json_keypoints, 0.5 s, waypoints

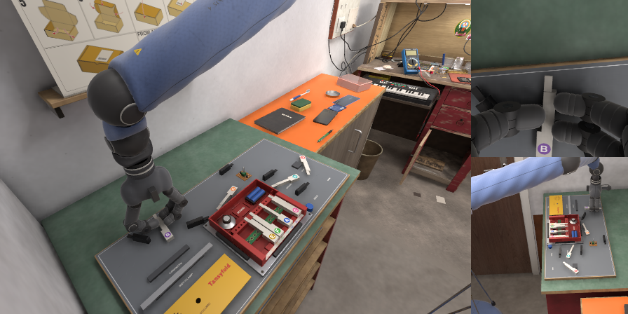R 944 -13 28, -1 0 -100, -56 -83 1, 6, tips 0 -16 159, 15 13 160, -15 13 159. Camera 629 293 524, 25 -75 -60, -96 -29 -4
{"arm": {"points": [945.3, -12.5, 147.8, 951.8, -1.9, 27.7, 936.9, -23.7, 27.8], "thumb": [0.0, -15.6, 158.6], "index": [15.2, 13.3, 159.6], "middle": [-15.2, 13.3, 159.4]}}

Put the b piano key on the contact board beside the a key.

{"arm": {"points": [920.5, -22.6, 184.4, 925.2, -14.6, 64.3, 913.9, -31.1, 64.4], "thumb": [0.0, -13.6, 157.2], "index": [15.2, 11.0, 158.7], "middle": [-15.2, 11.0, 158.5]}}
